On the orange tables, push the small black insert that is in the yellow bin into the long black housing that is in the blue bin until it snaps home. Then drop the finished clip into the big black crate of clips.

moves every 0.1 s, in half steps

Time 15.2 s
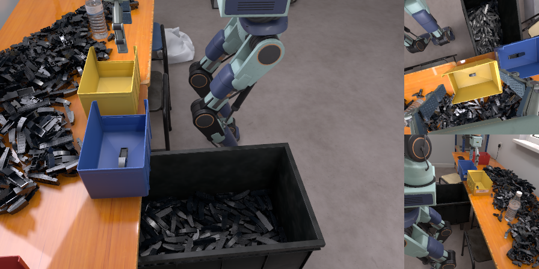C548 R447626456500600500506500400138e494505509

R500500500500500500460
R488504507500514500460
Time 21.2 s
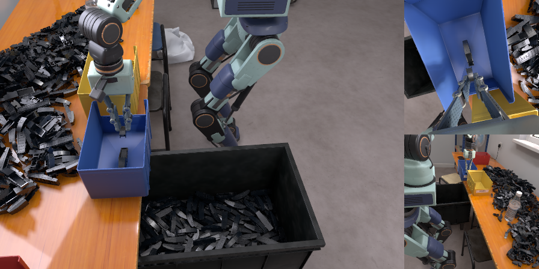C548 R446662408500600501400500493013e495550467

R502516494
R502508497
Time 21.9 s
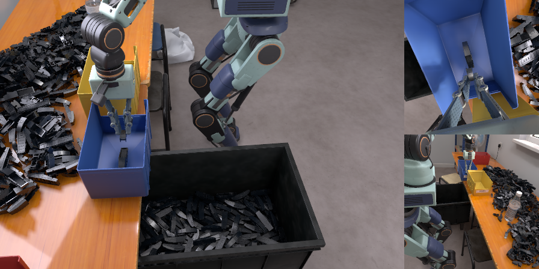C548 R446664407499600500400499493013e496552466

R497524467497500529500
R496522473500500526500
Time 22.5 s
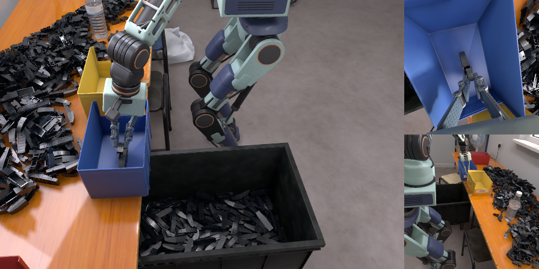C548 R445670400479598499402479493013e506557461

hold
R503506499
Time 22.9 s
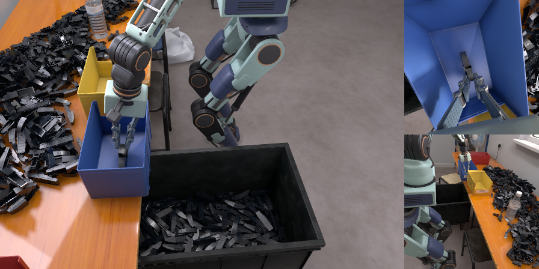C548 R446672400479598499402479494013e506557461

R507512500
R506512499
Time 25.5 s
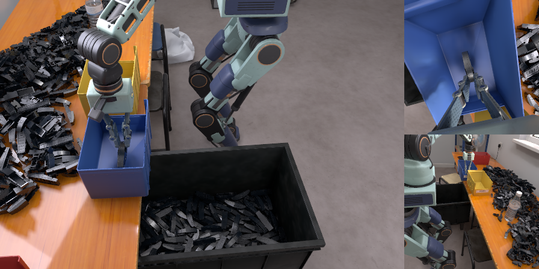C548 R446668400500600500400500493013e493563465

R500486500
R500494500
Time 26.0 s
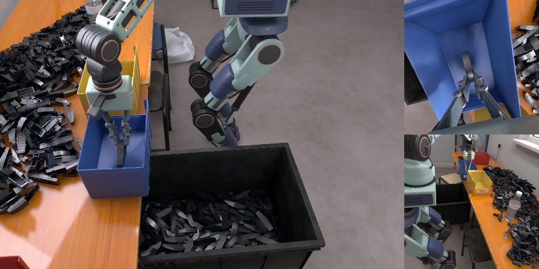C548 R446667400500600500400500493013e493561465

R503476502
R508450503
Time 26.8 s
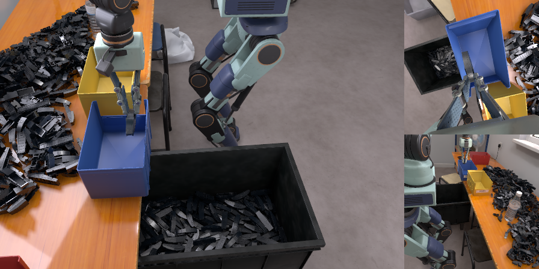C548 R458639403500600499400500492013e504536470

R601476525501492498500
R604492527501492498500
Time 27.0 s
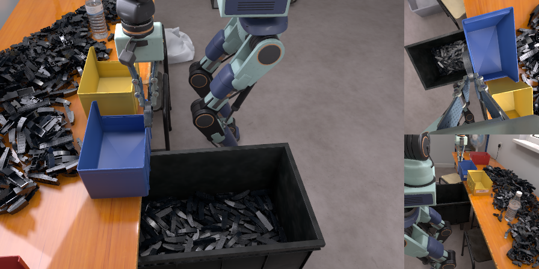C548 R469636406500600499401500489013e511529473

R604506527501490498500
R605514526502490501500
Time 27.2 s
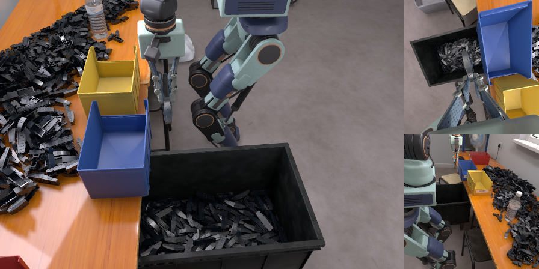C548 R480637409500600499401500486013e517523476

R599530524502490501500
R590550523501492498500
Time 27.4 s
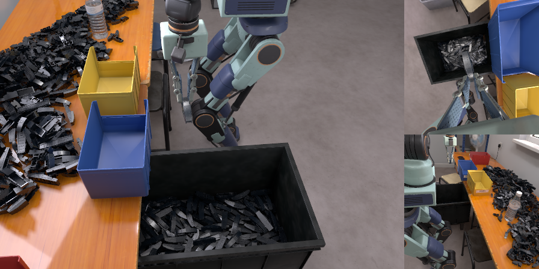C548 R491639412499600500402499482013e523521478

R570572517501492498500
R553588513500490500500
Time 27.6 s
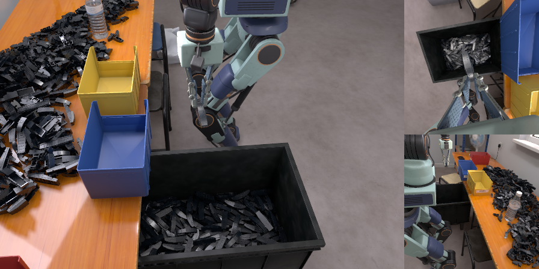C548 R497644413500600500402500480013e526522477

R535602509500490500500
R518606505498492499500
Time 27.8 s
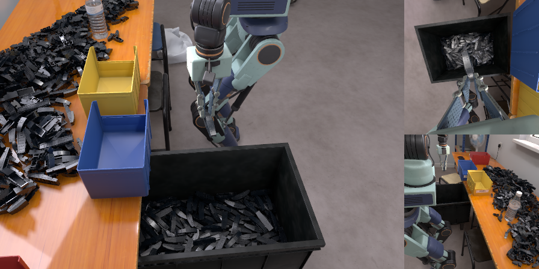C548 R503655415500600501403500476013e527526473

R508608503498492499500
R502608501498490499500
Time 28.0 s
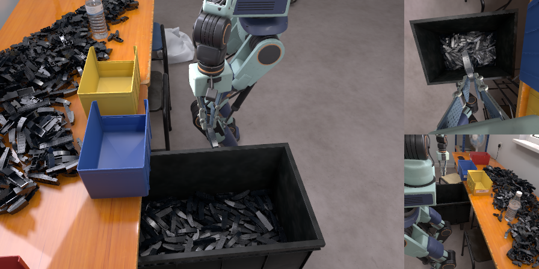C548 R504667415500600501404500473013e526533468

R499606497498490499500
R498608499500492500500
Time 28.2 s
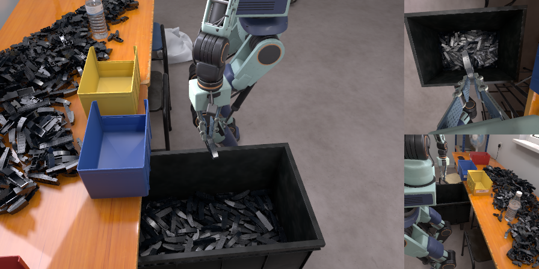C548 R504678415500600501405500470013e524541464

R500608500499492502500
R500606500497492501500
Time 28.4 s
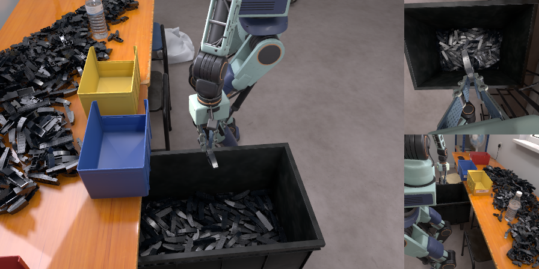C548 R504693415500600501406500466013e523550460

R500608500498494499500
R500608500
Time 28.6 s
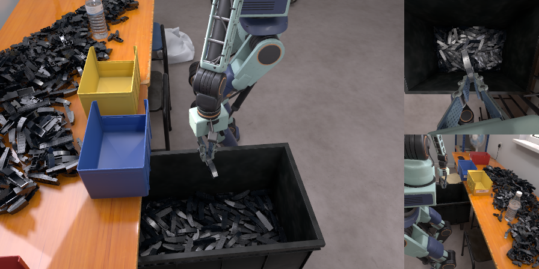C548 R504705415500600501407501464013e521560458

R500606500
R500608500497500501500
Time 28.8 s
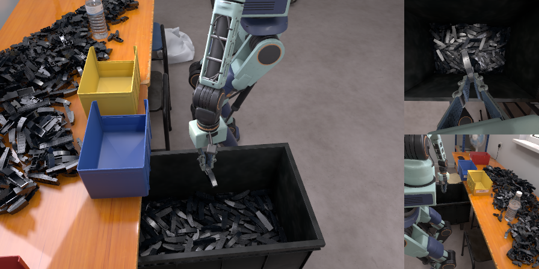C548 R504717415500600501407501464013e520571456

R500606500
R500606500
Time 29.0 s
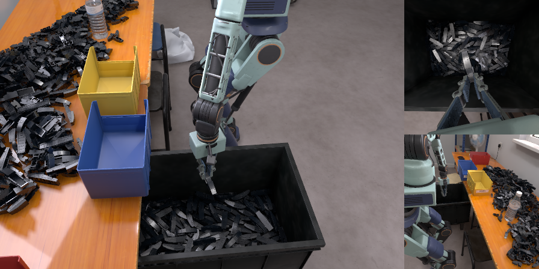C548 R504729415500600501407501463013e520583456

R501602498
R500598500
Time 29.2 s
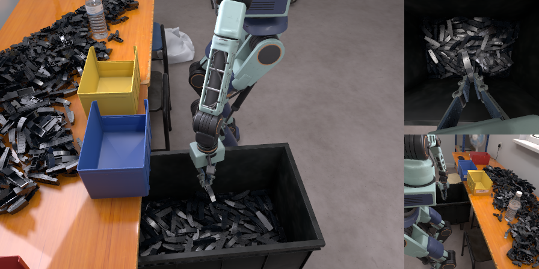C548 R504740415500600501407501463013e520594457

R500588500
R498572499
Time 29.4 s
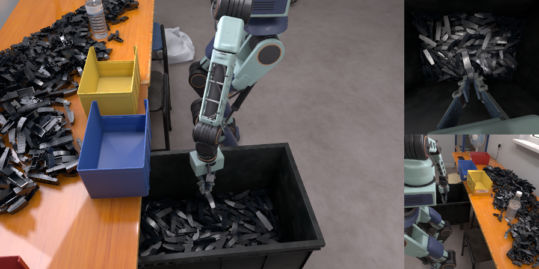C548 R504750415500600501407501463013e520606459

R498554499
R500538500
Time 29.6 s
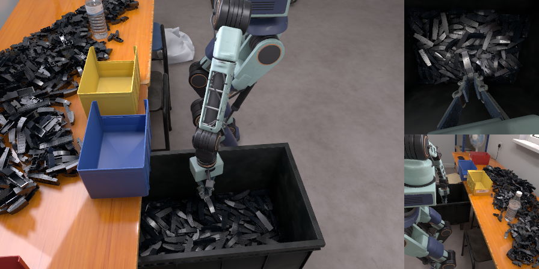C548 R504755415500600501407501463013e520614462

R501524498
R500514500
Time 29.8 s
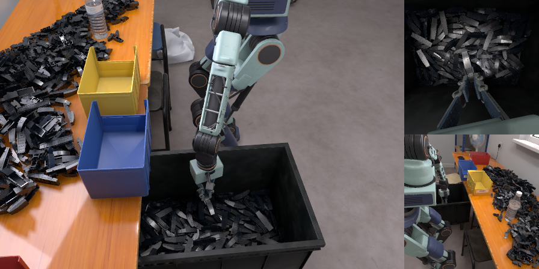C548 R504759415500600500407500463013e520618464

hold
hold
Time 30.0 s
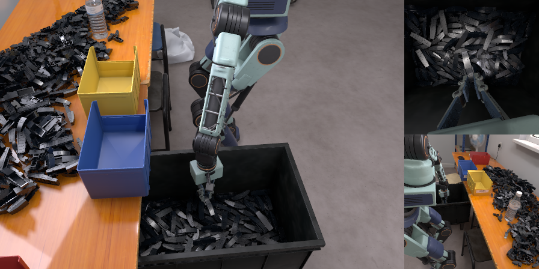C548 R504760415500600500407500463013e519619464

hold
hold
R500500500500500500531
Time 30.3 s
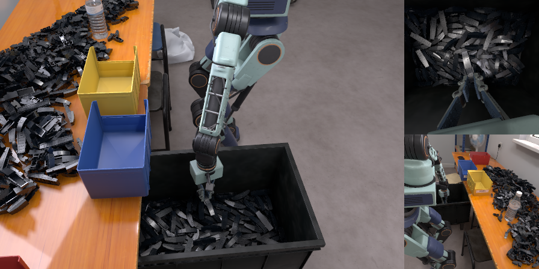C548 R504760415500600500407500463013e519619464

hold
hold
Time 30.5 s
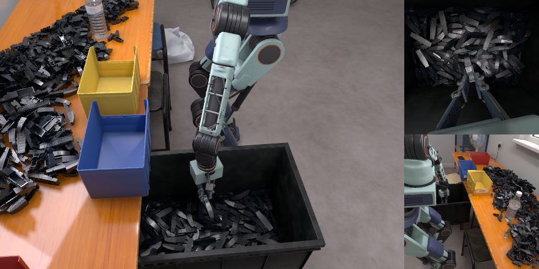C548 R504760415500600500407500463018e519619464

hold
hold
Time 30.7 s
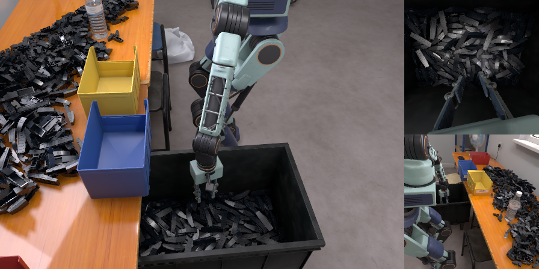C548 R504760415500600500407500463045e519619464

hold
R500496500500500500516
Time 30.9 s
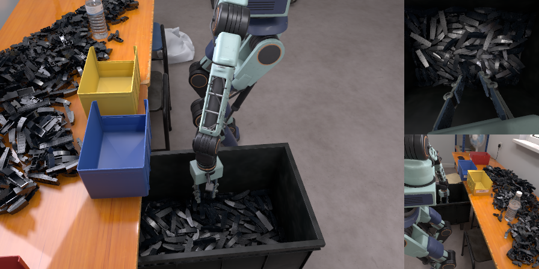C548 R504760415500600500407500463045e519619464

R501476498
R501450498
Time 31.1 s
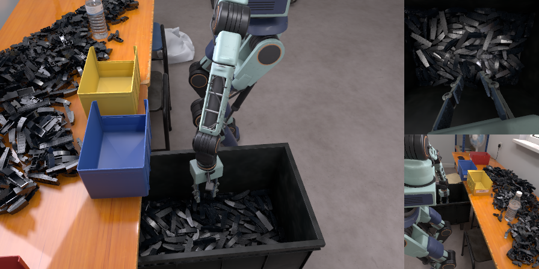C548 R504758415500600500407500463053e520616463

R500424500
R500406500
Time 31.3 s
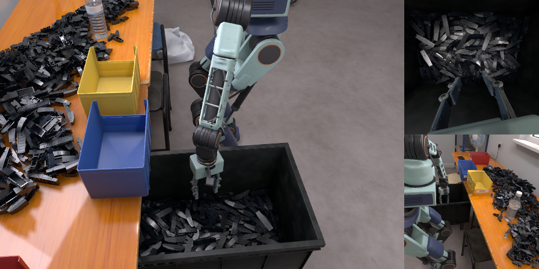C548 R504750415500600499407500464061e520605459

R500398500
R502398501
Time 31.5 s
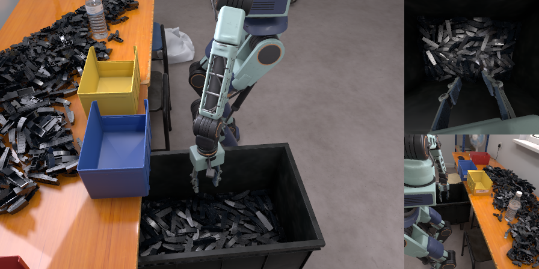C548 R504739415500600499407500464061e520593457

R502406501
R500422500
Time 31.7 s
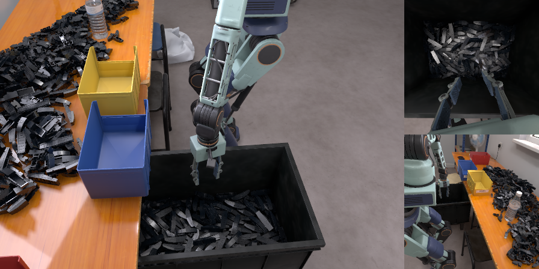C548 R504728415500600499407500464061e520582456

R500442500e496444502
R500454500
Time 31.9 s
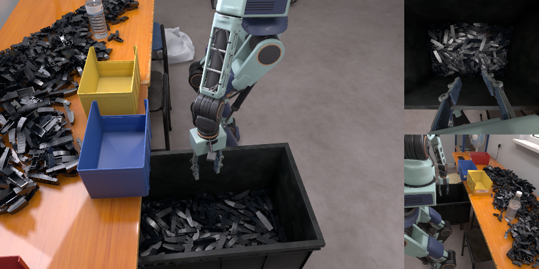C548 R504722415500600499407500463061e520575456

R500470500
R498482499
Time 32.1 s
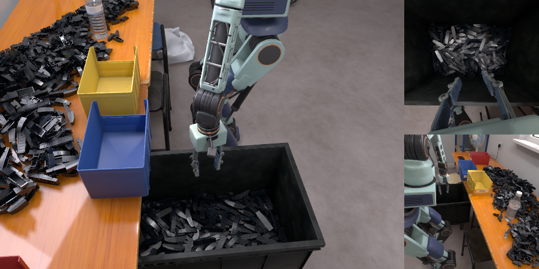C548 R504718415500600500407500464061e520571456

R500492500
hold
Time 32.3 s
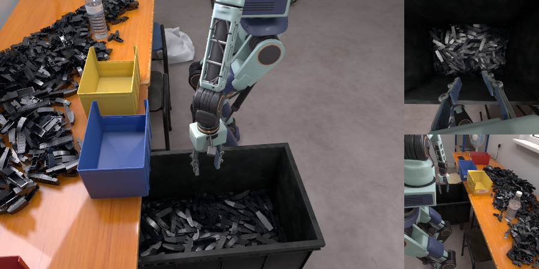C548 R504717415500600500407500464061e520571456

hold
hold
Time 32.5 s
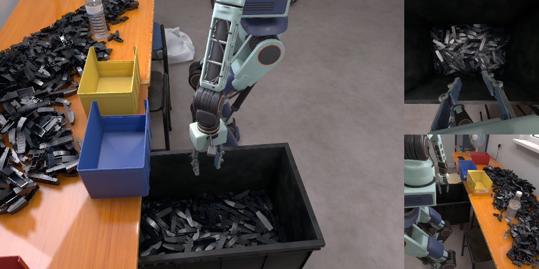C548 R504717415500600500407500464061e520571456

hold
hold
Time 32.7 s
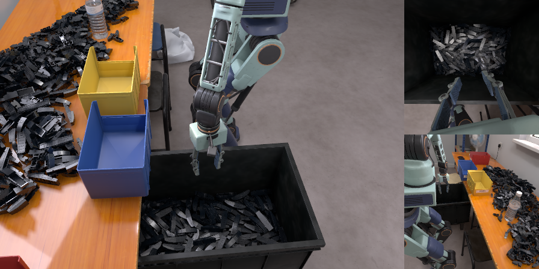C548 R504717415500600500407500464061e520571456

hold
hold
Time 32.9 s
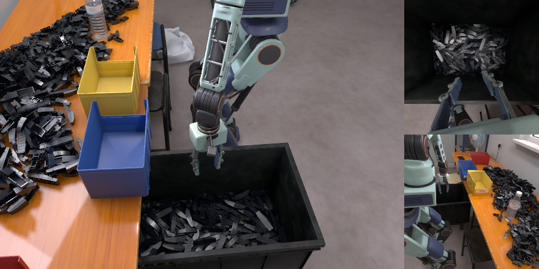C548 R504717415500600500407500464061e520571456

hold
hold
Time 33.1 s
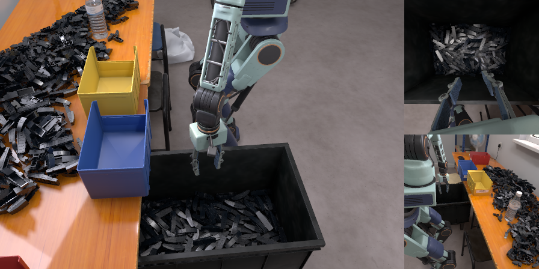C548 R504717415500600500407500464061e520571456

done
